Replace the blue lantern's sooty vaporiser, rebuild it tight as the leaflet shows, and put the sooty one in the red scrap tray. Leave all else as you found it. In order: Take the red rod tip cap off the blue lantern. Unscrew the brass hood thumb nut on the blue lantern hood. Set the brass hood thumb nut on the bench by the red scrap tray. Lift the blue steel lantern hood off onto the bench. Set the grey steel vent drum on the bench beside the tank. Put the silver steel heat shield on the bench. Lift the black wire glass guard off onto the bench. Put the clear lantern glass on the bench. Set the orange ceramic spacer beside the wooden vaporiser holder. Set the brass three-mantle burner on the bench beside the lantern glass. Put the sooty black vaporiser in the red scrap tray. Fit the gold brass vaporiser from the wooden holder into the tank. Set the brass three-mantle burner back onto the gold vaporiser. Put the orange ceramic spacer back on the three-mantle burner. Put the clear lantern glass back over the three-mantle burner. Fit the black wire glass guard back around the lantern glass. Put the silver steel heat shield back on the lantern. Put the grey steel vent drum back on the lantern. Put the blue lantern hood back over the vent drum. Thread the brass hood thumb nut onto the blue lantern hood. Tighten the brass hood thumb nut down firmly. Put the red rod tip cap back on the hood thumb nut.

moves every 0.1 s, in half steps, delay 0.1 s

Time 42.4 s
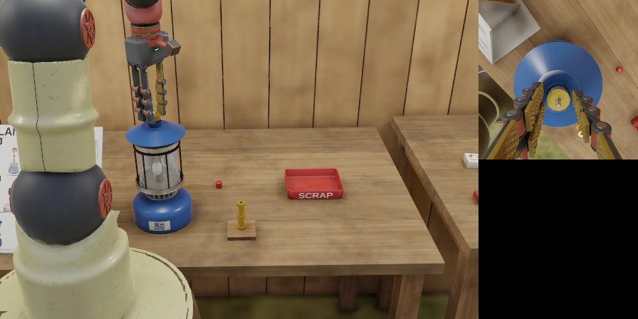C529 R450631551500600500567500575037e444506461

R503496497501610502500
R503496497501610502500
R503498497501612502500
R501498497500612500500
R501498497500610500500
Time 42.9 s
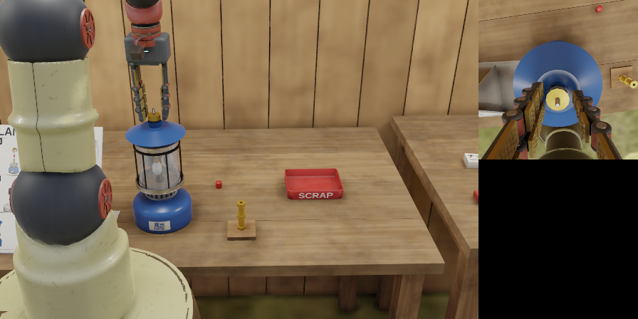C529 R450631551500600500598500482037e444506461

R499496498500610500500
R501496497501610502500
R501496497501610502500
R502498495501612502500
R501498497500612500500
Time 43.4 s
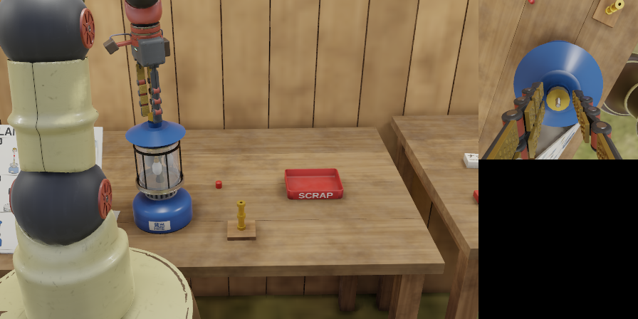C529 R450631551500600500535500406037e444506461

R501498497500610500500
R499496498501610502500
R501496497501610502500
R501496497500610500500
R501498497500610500500
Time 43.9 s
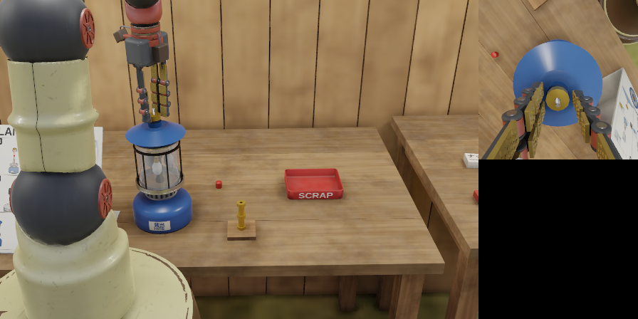C529 R450631551500600500438500421037e444507461

R501498497501604502500
R501498497501566502500
R501496497500524500500
hold
R501498497500500500482
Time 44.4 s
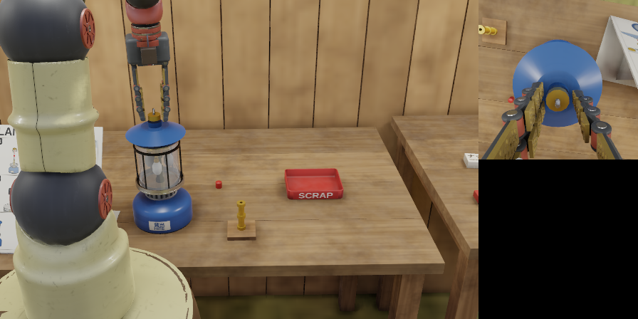C529 R450632551500600500402500480037e444507461

R501498497
hold
hold
hold
hold
